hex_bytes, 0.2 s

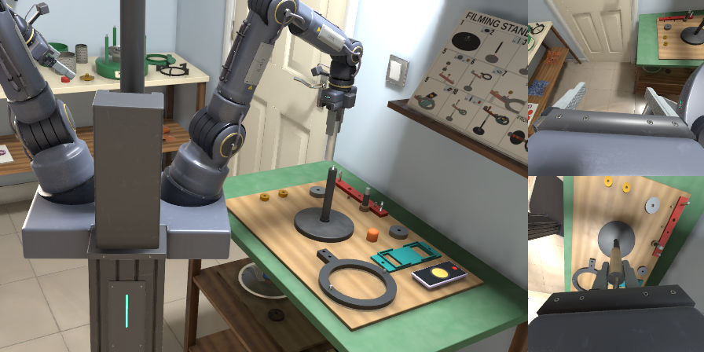R 257 618 1598, 0 100 0, 63 0 77, 24. L -503 523 1653, 54 64 55, 57 20 -80, 110. Base. Camera 1717, 4 44 90, 99 -10 0

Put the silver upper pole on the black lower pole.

7EB7FF805800800800FD6800800800800800800000800800800
